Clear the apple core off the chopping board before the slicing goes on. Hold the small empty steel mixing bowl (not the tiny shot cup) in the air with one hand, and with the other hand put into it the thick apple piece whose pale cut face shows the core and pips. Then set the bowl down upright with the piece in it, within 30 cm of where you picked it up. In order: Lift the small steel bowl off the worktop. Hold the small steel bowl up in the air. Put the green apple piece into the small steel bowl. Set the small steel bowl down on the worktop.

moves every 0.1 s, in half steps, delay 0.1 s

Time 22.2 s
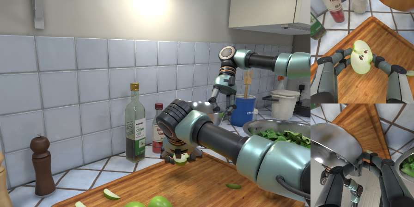C514 R557555436475580445591538514000t500493645i512507646m488505645e626506409 L522583409516575564598496481037t500526644i512470646m488474645e563539310

L499450496509502495500
L498438494505506496500
L496428493502510499500
L492424488500516500500
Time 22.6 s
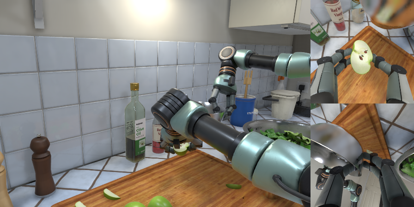C514 R557555436475580445591538514000t500493645i512507646m488505645e626506409 L522572409520571568597494477037t500526644i512470646m488474645e561539308

L491424486500520500500
L491424484500522500500
L491424484500522500500
Rt500530480i500473484m500478488 L491424484500520500500
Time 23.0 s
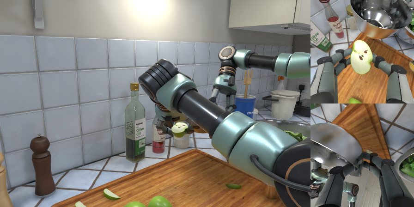C514 R557555436475580445591538514000t500493645i512507646m488505645e626506409 L520557406529571564593494464037t500526644i512470646m488474645e553536309

R503496495 L492426488500520500500
R494496489 L496430493500520500500
R483498480 L499440503500518500500
R469498468 L504454513500516500500
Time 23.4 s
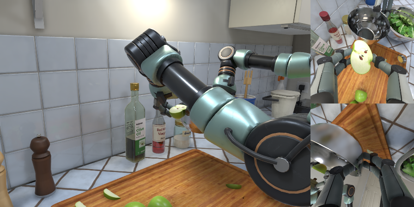C514 R556555435475580445591538514000t500493645i512507646m488505646e626507408 L518542404538571559587494451037t500526644i512470646m488474645e545531312

R457496459 L511470526500514500500
R454496456 L517486539500512500500
R457496457 L522498548498512501500
R469496468 L524516547497510503500
